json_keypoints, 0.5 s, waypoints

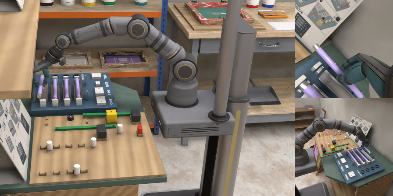R 662 -84 105, 0 0 -100, 100 0 0, 11, tips 13 28 105, 18 52 105, 3 52 105. Base. Camera 558 1709 969, -18 -87 -46, -98 17 5
{"arm": {"points": [662.3, -83.6, 224.7, 646.2, -83.5, 104.8, 677.2, -83.5, 104.6], "thumb": [13.3, 28.1, 104.6], "index": [17.9, 51.9, 104.9], "middle": [3.3, 51.7, 105.2]}, "base": [0.0, 0.0, 0.000]}

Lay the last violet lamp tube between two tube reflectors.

{"arm": {"points": [656.6, -135.6, 204.2, 646.7, -135.7, 84.2, 666.7, -135.7, 84.3], "thumb": [13.3, 42.1, 100.6], "index": [17.5, 43.8, 102.4], "middle": [3.8, 45.5, 102.7]}, "base": [0.0, 0.1, 0.000]}
